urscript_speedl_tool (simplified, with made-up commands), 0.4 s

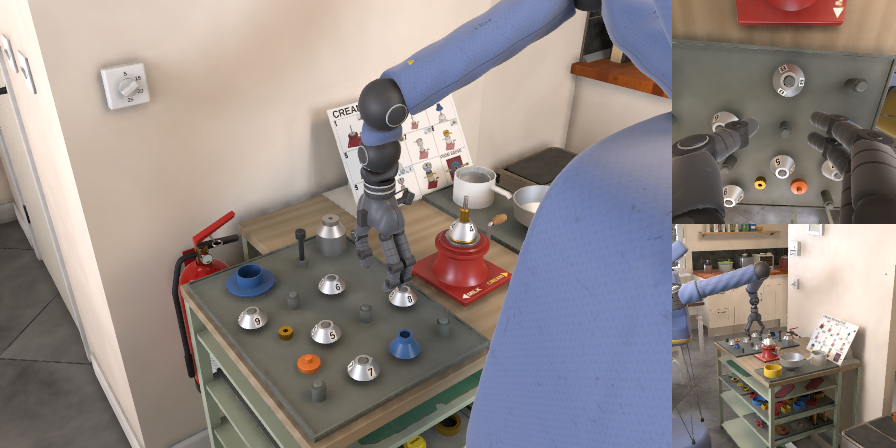R 69 735 1058, 1 100 0, 56 -1 -83, 66, tips 0 -45 177, 15 43 178, -15 44 178. Base. Camera 849, -1 51 86, 100 3 0

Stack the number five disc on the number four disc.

speedl(in_tool([-0.219, 0.001, 0.060, 0.00, 0.00, 0.00]), a=5)
rq_move(143)
set_thumb([0.000, 0.000, 0.000])
set_index([0.000, 0.000, 0.000])
set_middle([0.000, 0.000, 0.000])
set_base([0.000, 0.000, 0.000])
